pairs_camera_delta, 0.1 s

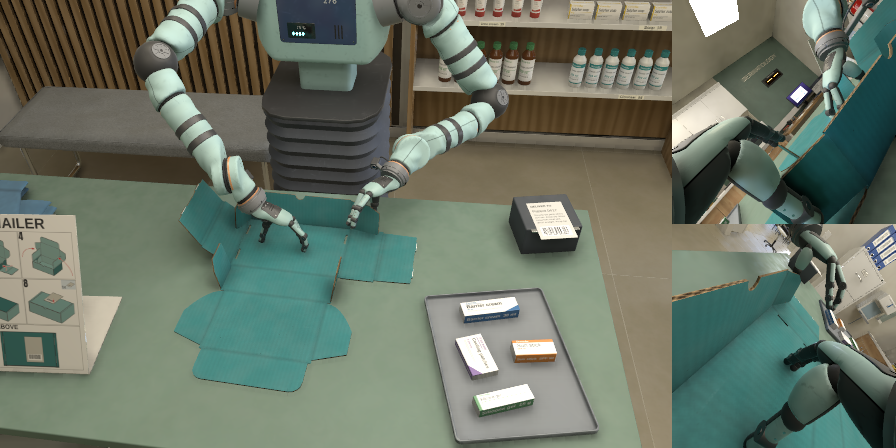R -117 41 1396, 6 78 62, 96 13 -25, 81, tips 12 -13 102, 18 88 104, 3 89 104. L 56 -4 1363, -32 93 17, 50 1 87, 81, tips 13 11 103, 18 -86 105, 4 -90 105. Base. Camera 967, -4 -75 -67

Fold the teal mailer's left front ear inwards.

R: position x=-1 y=+6 z=+7 rotation rx=+0.5 ry=-0.5 rz=+0.3 thumb thumb_x=+1 thumb_y=+3 thumb_z=+1 index index_x=+0 index_y=+2 index_z=+0 middle middle_x=+0 middle_y=+1 middle_z=+2 | L: position x=-22 y=+6 z=-13 rotation rx=+4.5 ry=+12.5 rz=+5.4 grip=-1 thumb thumb_x=+1 thumb_y=-1 thumb_z=+1 index index_x=+0 index_y=-3 index_z=-1 middle middle_x=+0 middle_y=+0 middle_z=+0 | base forward=+0 left=+0 turn_left=+0.0
